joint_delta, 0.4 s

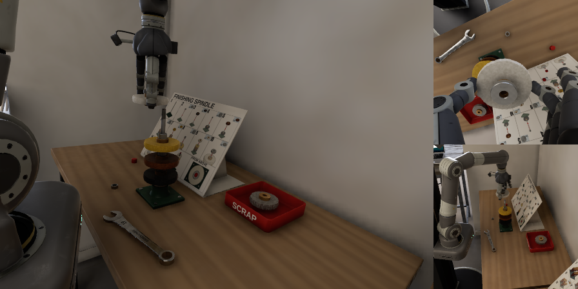R joints -52 7 4 99 -25 87 -50, 331 398 284, 0 1 -100, 16 99 1, 90, tips 0 -60 176, 30 99 175, 0 52 178, -30 103 173. Torso joints 630. Camera 199 -324 374, 42 86 -28, 91 -41 11

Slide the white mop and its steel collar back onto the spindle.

R535460468523492528559485t500514500i500500500m500480498r500505497
